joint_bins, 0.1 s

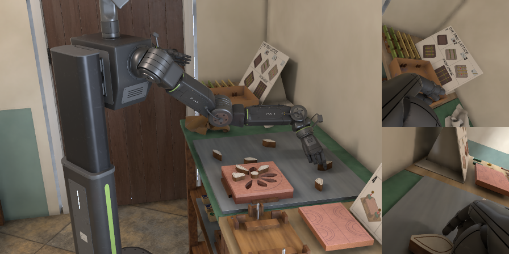R joints 43 16 48 48 -61 -70 103, 488 -638 37, 28 -26 -92, -68 -73 0, 25, tips 13 13 104, 13 66 105, 5 37 62, -8 34 56, -18 33 50. L joints 24 39 -19 126 -137 55 -69, 540 110 323, 34 -93 -15, -87 -37 33, 81, tips 13 10 103, 18 -89 104, 3 -89 105, -11 -90 102, -24 -88 86. Torso joints 788. Base. Camera -930 -1348 811, 66 65 -38, 69 -72 -3

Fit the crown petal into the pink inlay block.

128 128 128 128 128 128 128 30 128 131 128 128 125 128 128 128 128 128 128 128 128 128 128 128 128 128 128 128 128 128 255 128 128 128 128 128 128 128 128 128 128 128 128 128 128 128 128 128 128 128
